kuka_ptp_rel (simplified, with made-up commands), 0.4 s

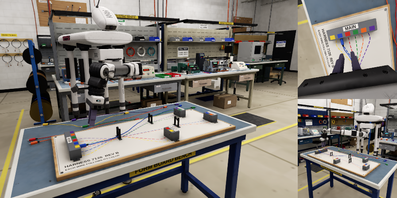R joints 7 98 89 61 75 84 36, 742 -450 134, -5 -23 -97, -97 25 -1, 21. Torso joints 614. Base. Camera 1488 -806 437, -71 66 -25, 68 73 -1

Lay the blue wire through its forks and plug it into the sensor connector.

PTP_REL {A1 -14.62, A2 2.20, A3 -0.51, A4 18.76, A5 -0.47, A6 0.98, A7 -6.00}
